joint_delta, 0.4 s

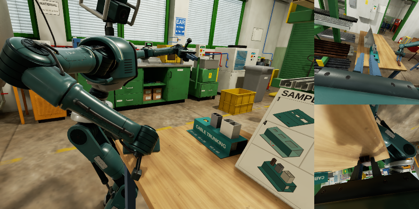R joints 59 99 -95 108 139 -68 60, 231 -351 18, -16 76 -63, -98 -21 -1, 24. L joints 93 78 -84 108 -30 40 -58, 488 211 317, 42 -88 -23, -90 -43 1, 16. Torso joints 359. Base. Camera 307 -879 371, -3 95 -32, 100 5 4

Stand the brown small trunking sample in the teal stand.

R552584577589470461507476 L499500500500501499499500 B500500500
